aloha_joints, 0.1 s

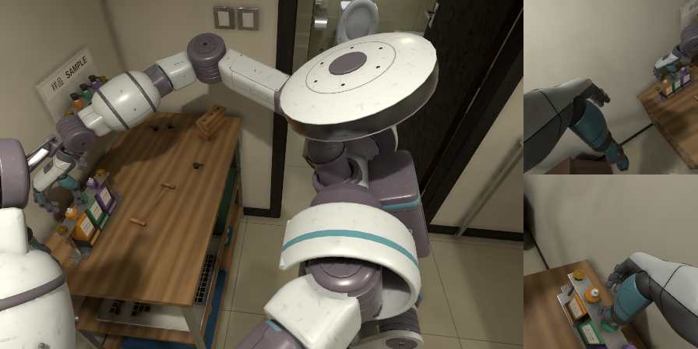R joints 126 28 -112 80 89 -39 22, 888 -21 983, 0 -1 -100, 82 58 -1, 43, tips 27 26 153, 34 89 155, 9 90 154. L joints 100 56 -29 121 72 -113 46, 607 308 1306, 0 0 -100, -100 0 0, 119, tips 21 14 152, 30 -130 154, 6 -130 154. Torso joints 454. Base. Camera 157 497 1761, 13 -70 -70, -98 -20 1
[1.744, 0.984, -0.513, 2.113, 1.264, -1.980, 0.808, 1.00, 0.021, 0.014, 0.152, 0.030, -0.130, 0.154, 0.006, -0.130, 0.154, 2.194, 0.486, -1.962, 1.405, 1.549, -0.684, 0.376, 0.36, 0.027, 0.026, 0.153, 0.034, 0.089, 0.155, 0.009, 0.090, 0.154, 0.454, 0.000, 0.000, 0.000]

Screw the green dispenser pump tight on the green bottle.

[1.747, 0.981, -0.514, 2.114, 1.264, -1.983, 0.811, 1.00, 0.021, 0.014, 0.152, 0.030, -0.130, 0.154, 0.006, -0.130, 0.154, 2.175, 0.490, -1.941, 1.357, 1.581, -0.688, 0.304, 0.31, 0.020, 0.033, 0.152, 0.034, 0.089, 0.155, 0.009, 0.090, 0.154, 0.454, 0.000, 0.000, 0.000]
